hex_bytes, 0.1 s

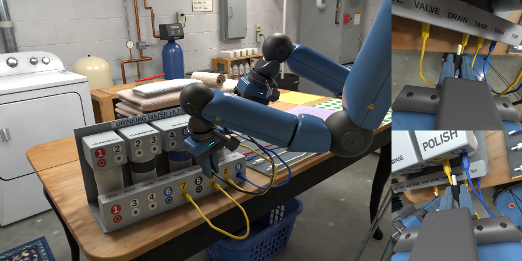R 105 274 837, -43 89 14, 83 33 45, 14. L 19 371 735, 12 94 32, 78 -29 55, 14. Base. Camera 485, -2 33 94, 100 5 0

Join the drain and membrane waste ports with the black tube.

7FE76684E80B7B57DCFF37DA7908707FE79582EFF5800800800
